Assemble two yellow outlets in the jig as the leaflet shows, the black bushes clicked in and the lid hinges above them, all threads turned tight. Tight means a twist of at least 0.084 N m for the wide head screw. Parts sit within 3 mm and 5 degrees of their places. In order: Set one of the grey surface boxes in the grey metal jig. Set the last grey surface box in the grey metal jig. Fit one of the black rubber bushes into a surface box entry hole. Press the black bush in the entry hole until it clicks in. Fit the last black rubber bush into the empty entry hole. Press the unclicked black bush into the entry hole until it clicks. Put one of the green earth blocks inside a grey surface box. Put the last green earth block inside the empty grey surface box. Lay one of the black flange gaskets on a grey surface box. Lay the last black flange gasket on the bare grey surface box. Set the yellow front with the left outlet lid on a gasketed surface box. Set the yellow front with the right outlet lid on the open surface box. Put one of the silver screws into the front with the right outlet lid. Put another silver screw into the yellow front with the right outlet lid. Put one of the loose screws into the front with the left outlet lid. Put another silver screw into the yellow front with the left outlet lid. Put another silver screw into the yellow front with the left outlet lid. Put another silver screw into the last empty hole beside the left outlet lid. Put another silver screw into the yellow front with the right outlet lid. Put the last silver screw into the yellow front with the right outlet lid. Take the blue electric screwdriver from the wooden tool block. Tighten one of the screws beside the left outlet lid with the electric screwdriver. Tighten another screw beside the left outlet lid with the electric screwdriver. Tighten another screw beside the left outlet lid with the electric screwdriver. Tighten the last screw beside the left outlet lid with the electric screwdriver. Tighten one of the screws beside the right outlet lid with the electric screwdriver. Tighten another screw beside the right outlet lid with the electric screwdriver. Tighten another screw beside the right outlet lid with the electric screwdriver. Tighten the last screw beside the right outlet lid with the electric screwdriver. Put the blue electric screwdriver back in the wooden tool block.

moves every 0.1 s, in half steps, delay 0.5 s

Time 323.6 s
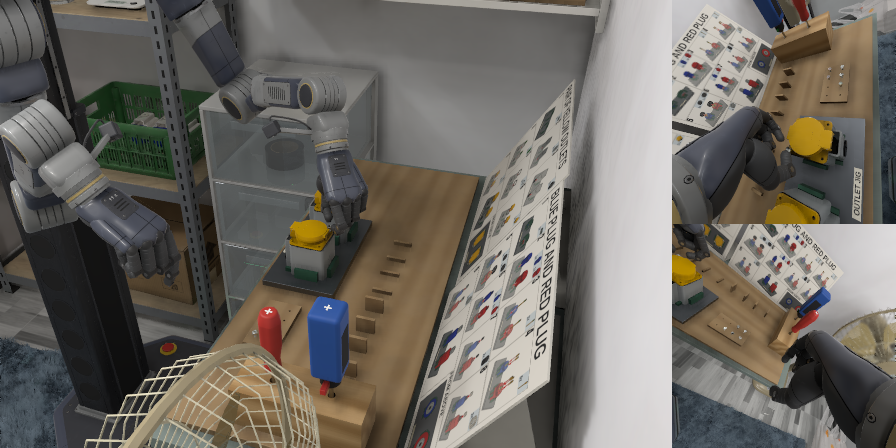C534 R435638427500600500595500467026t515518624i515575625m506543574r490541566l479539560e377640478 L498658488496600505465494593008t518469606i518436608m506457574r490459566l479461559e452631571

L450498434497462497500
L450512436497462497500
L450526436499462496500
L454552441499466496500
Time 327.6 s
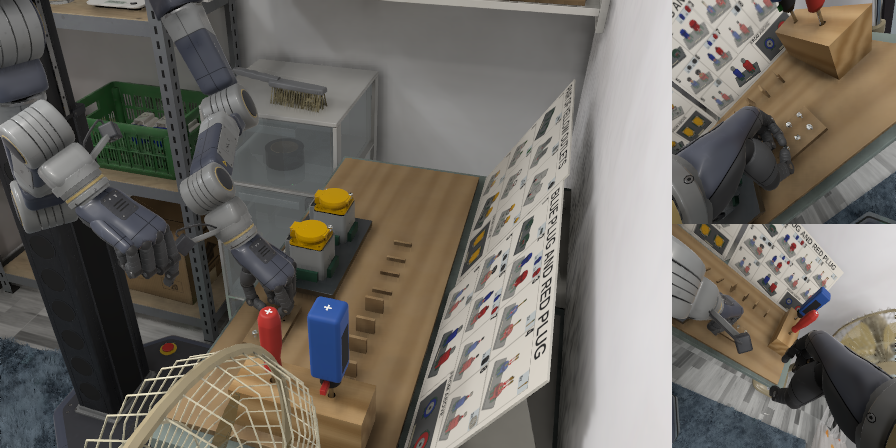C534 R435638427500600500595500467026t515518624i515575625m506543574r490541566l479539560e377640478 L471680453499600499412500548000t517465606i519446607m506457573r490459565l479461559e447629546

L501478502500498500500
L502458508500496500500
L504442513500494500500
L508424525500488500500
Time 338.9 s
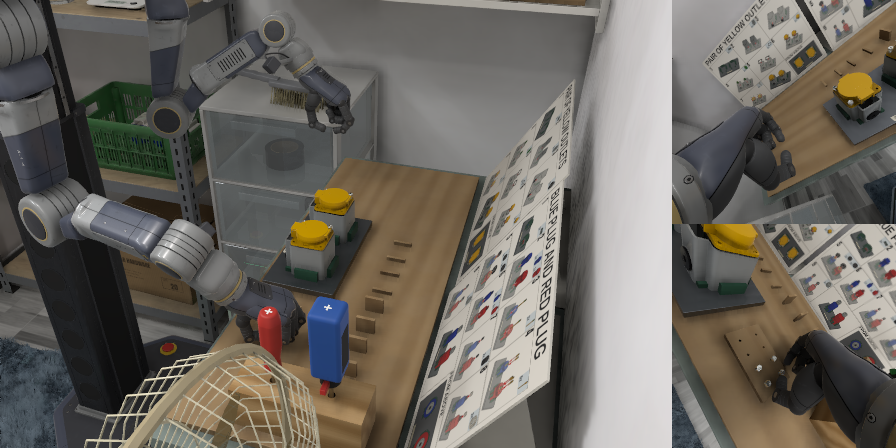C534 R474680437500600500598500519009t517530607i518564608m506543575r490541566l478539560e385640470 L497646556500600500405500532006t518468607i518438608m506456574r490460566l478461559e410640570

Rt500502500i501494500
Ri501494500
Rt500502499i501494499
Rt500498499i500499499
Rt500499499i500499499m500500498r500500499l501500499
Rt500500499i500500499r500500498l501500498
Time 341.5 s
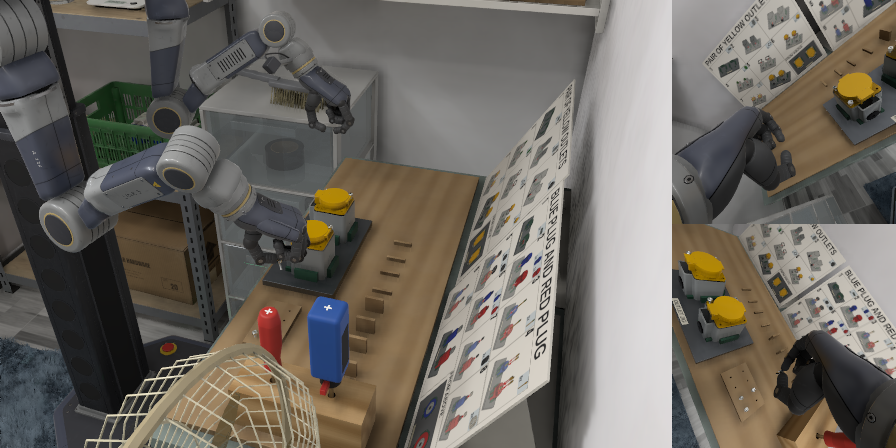C534 R483648453500600500595500532000t518534607i519553608m506543571r490540563l479539557e398639465 L497646556500600500405500532006t518468607i518438608m506456574r490460566l478461559e410640570

R519536546502490499500
R509534522501496497500
R502526506
R497516499
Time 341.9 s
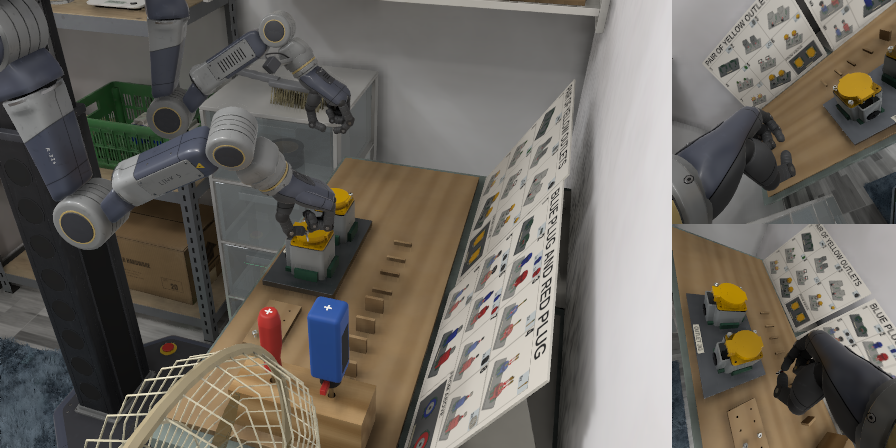C534 R491650470499600500590501544000t518534607i519553608m506543571r490540563l479539557e403637465 L497646556500600500405500532006t518468607i518438608m506456574r490460566l478461559e410640570

R497508499500500500500
hold
hold
R498502501
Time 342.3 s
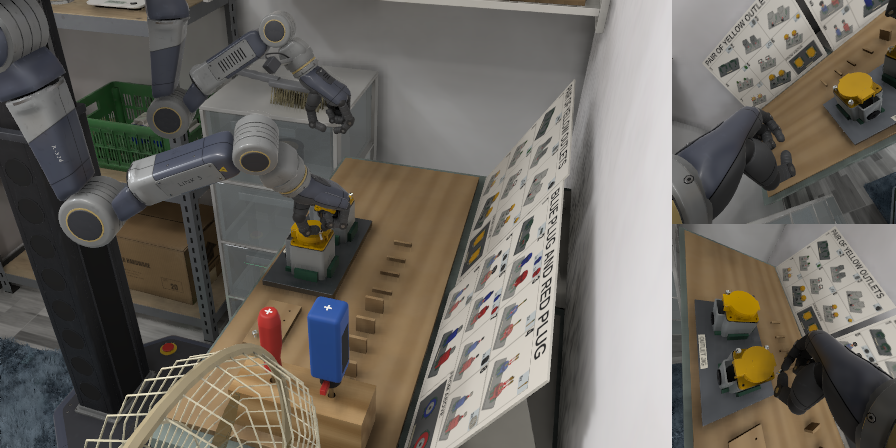C534 R494657476500600500587500549000t517535607i519553608m506543571r490540563l479539557e403637466 L497646556500600500405500532006t518468607i518438608m506456574r490460566l478461559e410640570

hold
hold
R500504500496500508500
R502506499492500515500
R503508501490500516500
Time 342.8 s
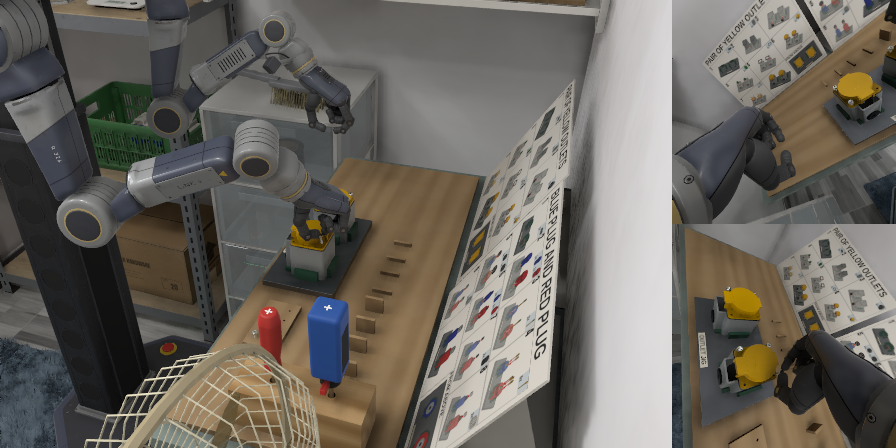C534 R494658476500600500587500549000t517535607i519553608m506543571r490540563l479539557e402637466 L497646556500600500405500532006t518468607i518438608m506456574r490460566l478461559e410640570

R501508502492500513500
R500506500
R498506501
R498508501500500500500
R497510499
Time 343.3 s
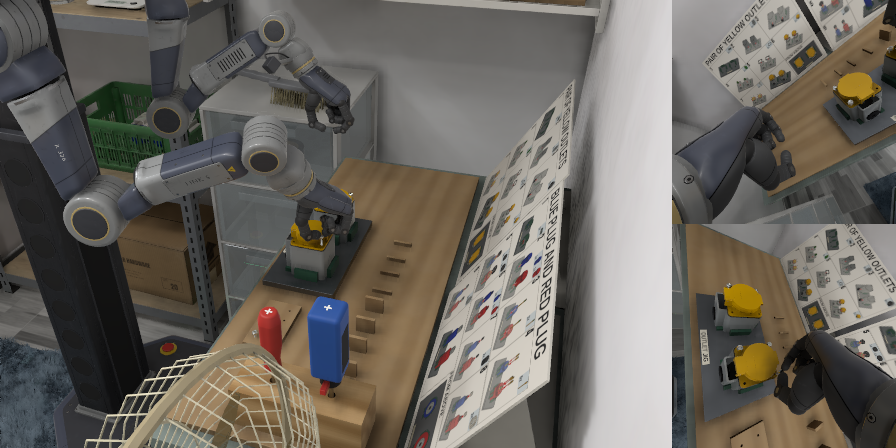C534 R494659476491599495587510548000t517535607i519553608m506543571r490540563l479539557e407636465 L497646556500600500405500532006t518468607i518438608m506456574r490460566l478461559e410640570

hold
hold
hold
hold
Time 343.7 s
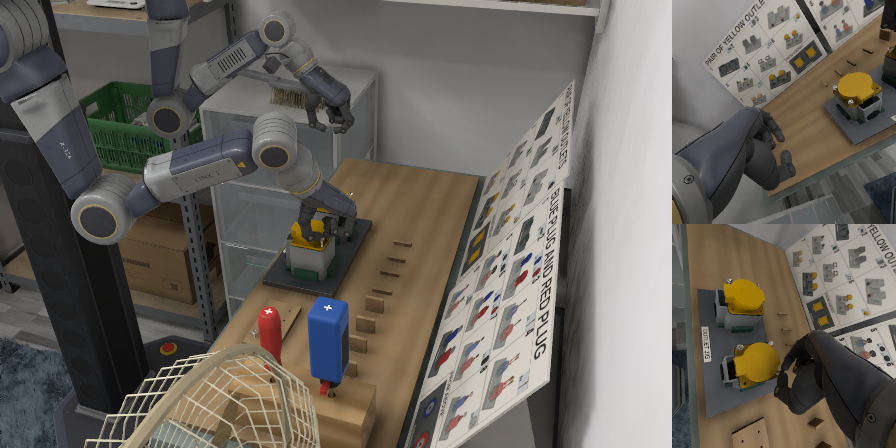C534 R495659476488599494586514548000t517535606i519554608m506543571r490540563l479539557e409635465 L496646556500600500405500532006t518468607i518438608m506456574r490460566l478461559e410640570

hold
hold
hold
R498504501
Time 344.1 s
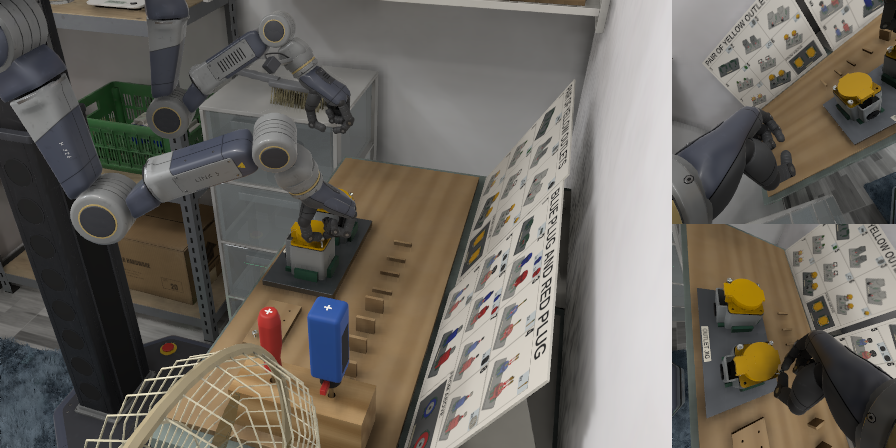C534 R495660476488599494586514548000t517535606i519553607m506543571r490540563l479539557e409635465 L496646556500600500405500532006t518468607i518438608m506456574r490460566l478461559e410640570

R498498501
R497498499
R497498499
hold
hold
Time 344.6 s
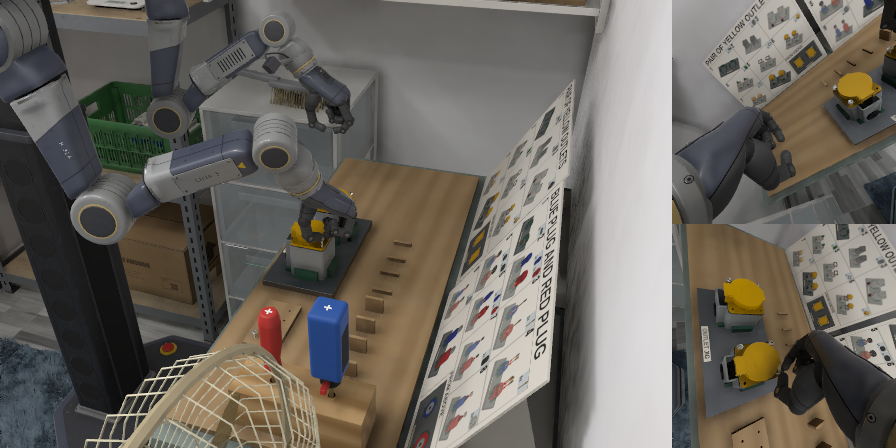C534 R495659476488599494586514548000t517535606i519554608m506543571r490540563l479539557e409635465 L496646556500600500405500532006t518468607i518438608m506456574r490460566l478461559e410640570

R498500501
hold
hold
R497502499508500498500
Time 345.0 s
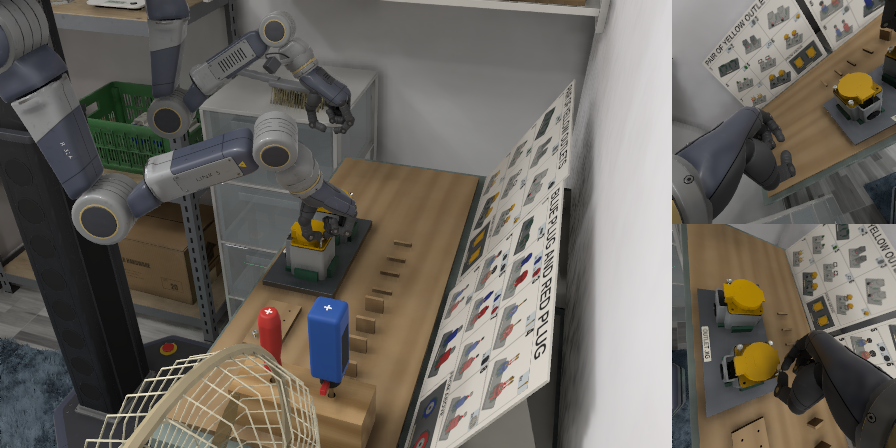C534 R495659476488599494586514548000t517535607i519554608m506543571r490540563l479539557e409635465 L497646556500600500405500532006t518468607i518438608m506456574r490460566l478461559e410640570

R497502497515500495500
R499500496515500495500
R499500498514500498500
R497502499510500499500
hold
R498502501502500499500
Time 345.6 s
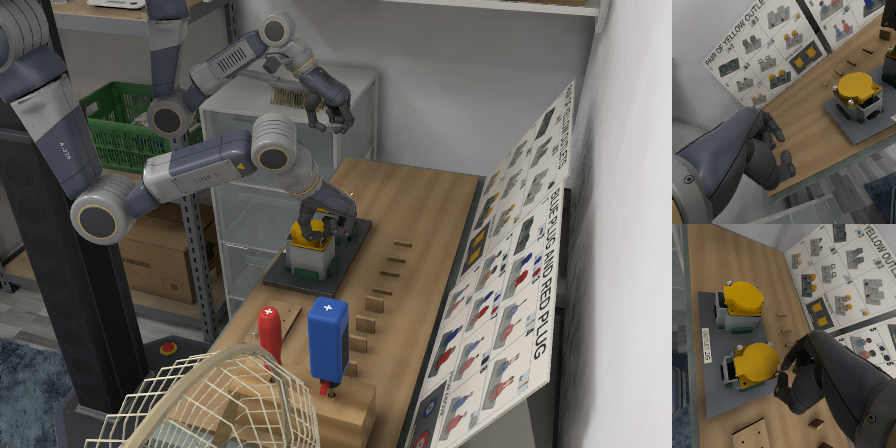C534 R495659476490599501587508549000t517535607i519554608m506543571r490540563l479539557e408636465 L497646556500600500405500532006t518468607i518438608m506456574r490460566l478461559e410640570

hold
hold
R498504501
R496506501
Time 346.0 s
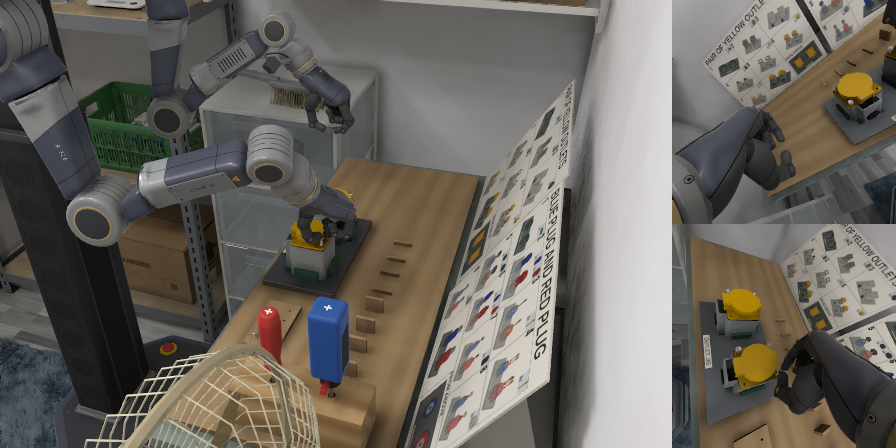C534 R495659476491599506587505550000t517535607i519554608m506543571r490540563l479539557e407636465 L497646556500600500405500532006t518468607i518438608m506456574r490460566l478461559e410640570

R496508501
R498506501
hold
hold
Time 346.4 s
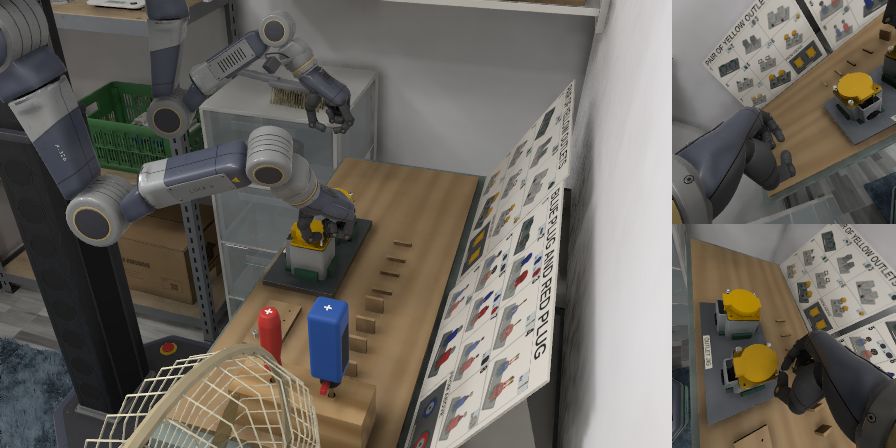C534 R495659476491599507587505550000t517535607i519554608m506543571r490540563l479539557e407636465 L497646556500600500405500532006t518468607i518438608m506456574r490460566l478461559e410640570

R497502499
hold
hold
hold
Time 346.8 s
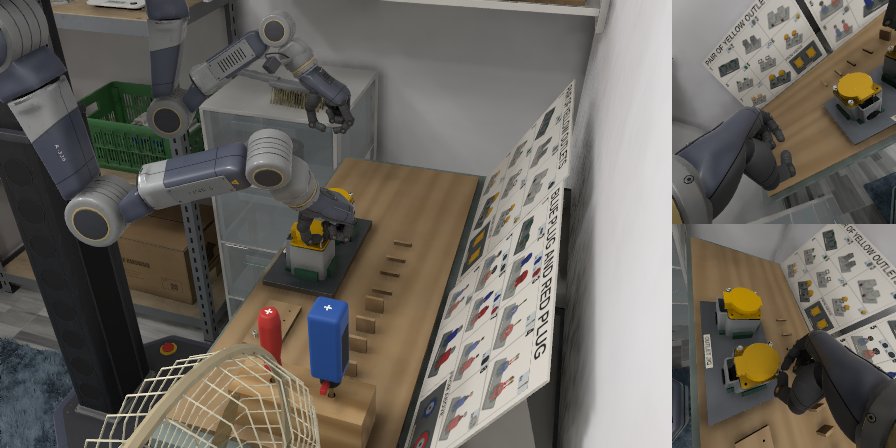C534 R494660476491599507587505550000t517535607i519554608m506543571r490540563l479539557e406636465 L497646556500600500405500532006t518468607i518438608m506456574r490460566l478461559e410640570

R500506500
R498512501
R498510501
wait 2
Rt500501499i500498500
Ri500499500
Rt500499500i500501500
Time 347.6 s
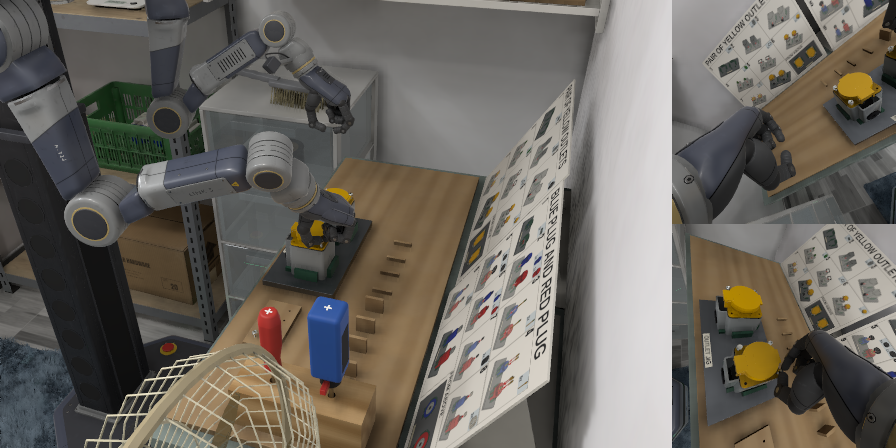C534 R494661476491599507587505550000t517535607i519554608m506543571r490540563l479539557e406636465 L497646556500600500405500532006t518468607i518438608m506456574r490460566l478461559e410640570

Rt500498500i500503500
Rt500496500i499504500
Rt500495501i499505500
Rt500498500i499506500m500500502r500500502l500500501
Rl500500502
Rm500500502r500500502
Ri500501500m500500502r500500502
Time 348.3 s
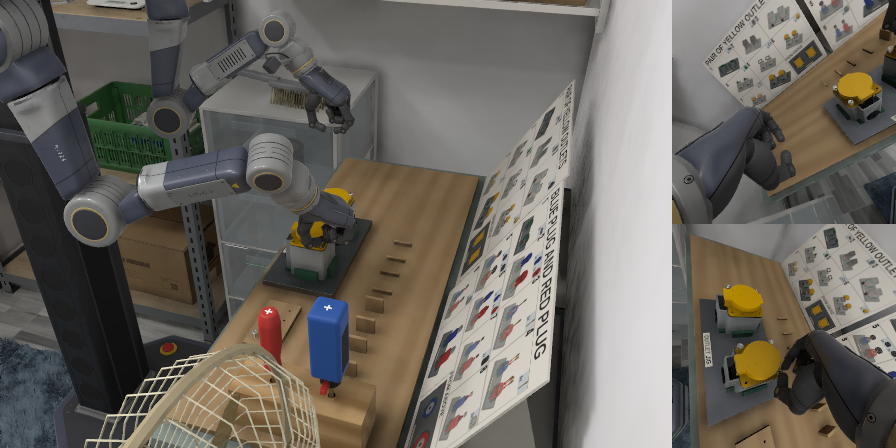C534 R495662476491599507587505550001t517533606i519556608m506543570r490540563l479539557e406636465 L497646556500600500405500532006t518468607i518438608m506456574r490460566l478461559e410640570

Rl500500501
hold
hold
R498484501t500499500i499502500
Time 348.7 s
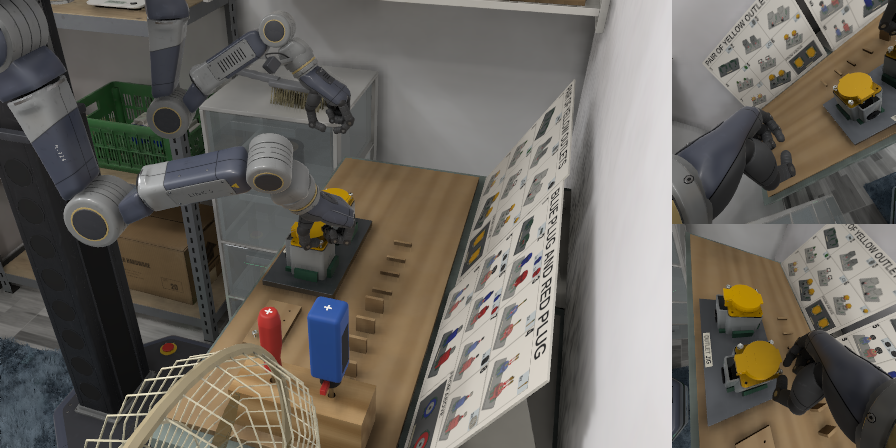C534 R495662476491599507587505550006t517531606i518562608m506543573r490540566l479539559e406636465 L497646556500600500405500532006t518468607i518438608m506456574r490460566l478461559e410640570

R497468499
R487462487499508498500i500501500
R477462474499518498500
R466468460497528499500
R459476450495534497500
R458486446495536497500
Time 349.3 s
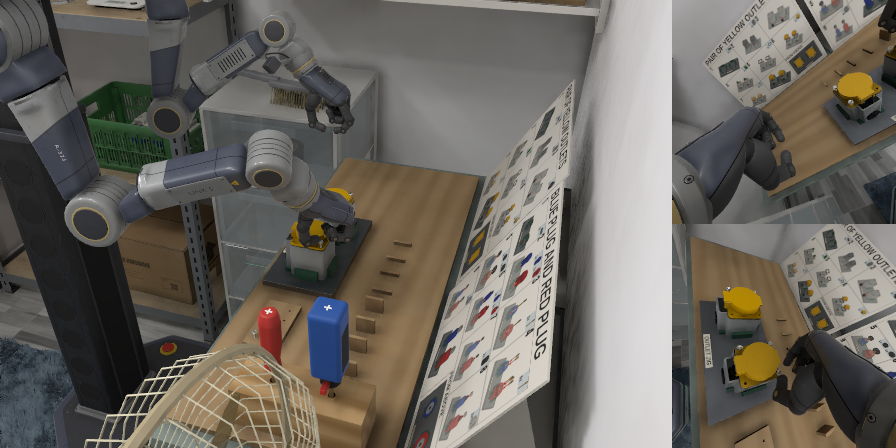C534 R494657476491599507587504549008t517531606i518564608m506543574r490540566l478539560e407636465 L497646556500600500405500532006t518468607i518438608m506456574r490460566l478461559e410640570

R458494446497536497500
R458500446497536497500
R458506446496534499500
R458516446496534499500
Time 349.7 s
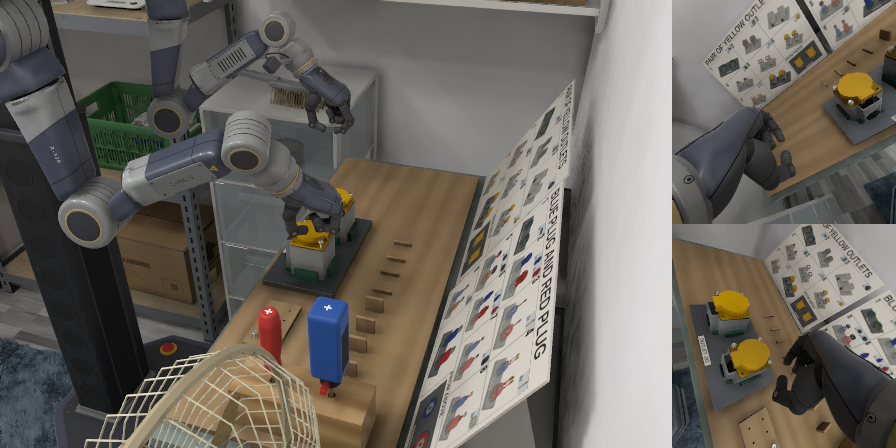C534 R488651468494600506595503531008t517531606i518563608m506543574r490540566l478539560e401638465 L497646556500600500405500532006t518468607i518438608m506456574r490460566l478461559e410640570

R458530448495536497500
R459554450496534499500
R462572453496532499500
R469580462496526499500
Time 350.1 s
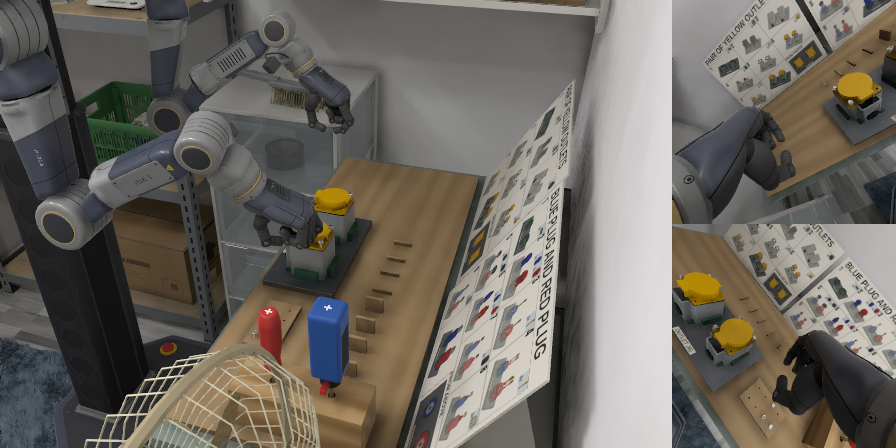C534 R479650455498600505600502504008t517531606i518563608m506543574r490540566l478539560e391640468 L496646556500600500405500532006t518468607i518438608m506456574r490460566l478461559e410640570

R476578470496520499500
R486562481496512499500
R494542494498506501500
R497524499
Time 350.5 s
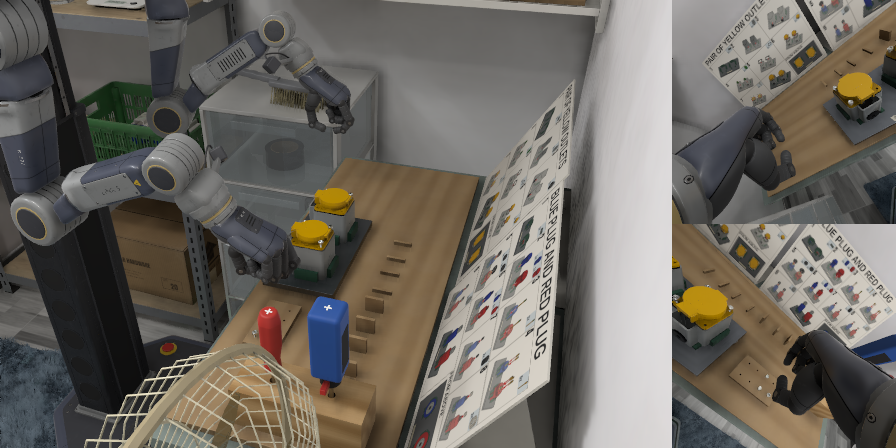C534 R470661444500600502598501478008t517531606i518563608m506543574r490540566l478539560e378640473 L496646556500600500405500532006t518468607i518438608m506456574r490460566l478461559e410640570

R498514501
hold
hold
R498502501
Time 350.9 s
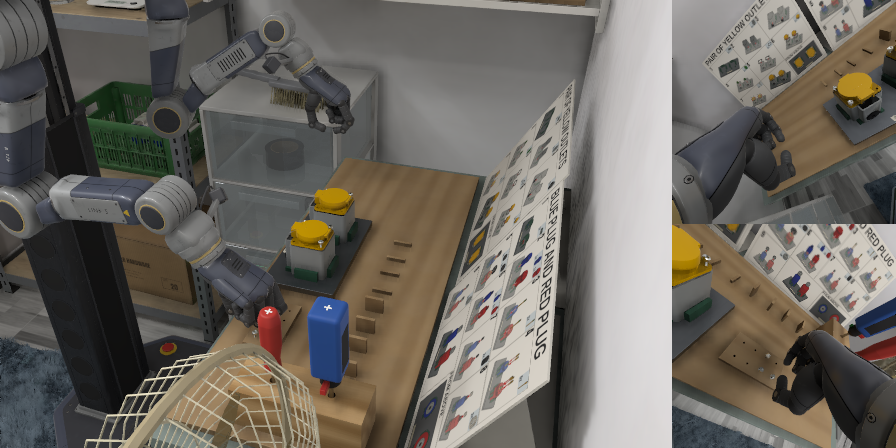C534 R467674439500600500595500468008t517531606i518563608m506543574r490540566l478539560e372639476 L496646556500600500405500532006t518468607i518438608m506456574r490460566l478461559e410640570

hold
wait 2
R498510501
R498518501
R499522503501500497500
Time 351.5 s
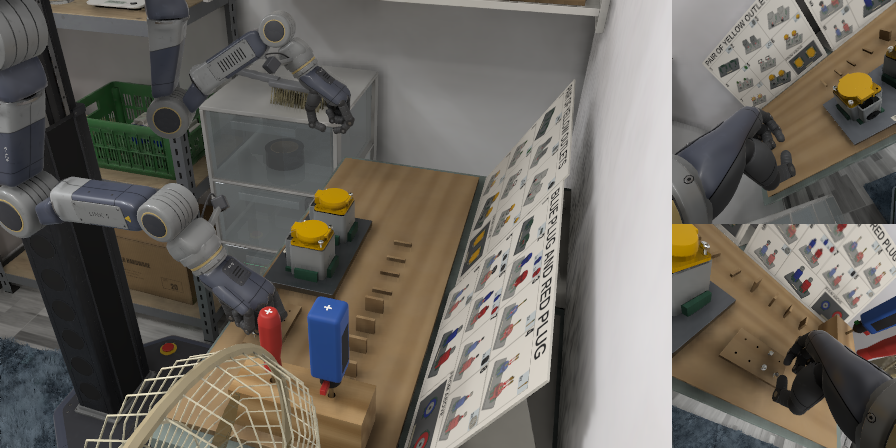C534 R467676439500600500595500468008t517531606i518563608m506543574r490540566l478539560e371639476 L497646556500600500405500532006t518468607i518438608m506456574r490460566l478461559e410640570

R499520503
R498512501
hold
hold
hold
